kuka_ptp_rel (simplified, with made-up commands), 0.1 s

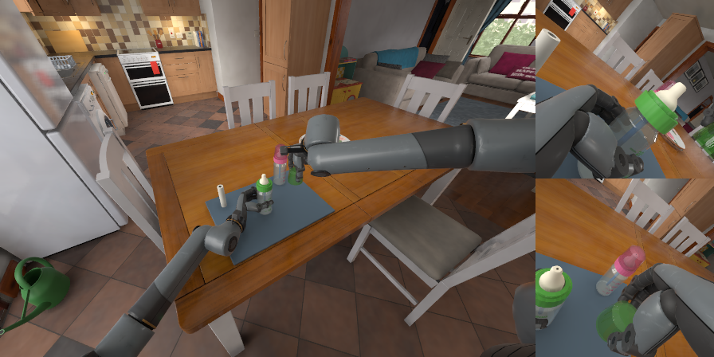R joints 98 73 -103 116 61 -52 78, 626 -169 180, 0 1 -100, 100 1 0, 39, tips 16 18 123, 26 74 125, 6 73 124, -13 41 58. L joints 17 18 -29 85 -148 7 -104, 625 -64 77, 36 -92 -13, -93 -37 -1, 45, tips 17 -15 123, 26 -76 125, 6 -77 124, -15 -78 121. Torso joints 594. Base. Head -7 40. Camera 134 -11 578, 76 -10 -64, -13 -99 0

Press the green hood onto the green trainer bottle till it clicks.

R: PTP_REL {A1 2.71, A2 -2.12, A3 -0.11, A4 -0.43, A5 2.19, A6 -1.45, A7 0.93}
R: GRIP(24.6)
L: PTP_REL {A1 0.01, A2 0.05, A3 -0.10, A4 -0.13, A5 0.02, A6 -0.18, A7 0.04}
L: GRIP(30.6)
SET_torso({t1 1.0})
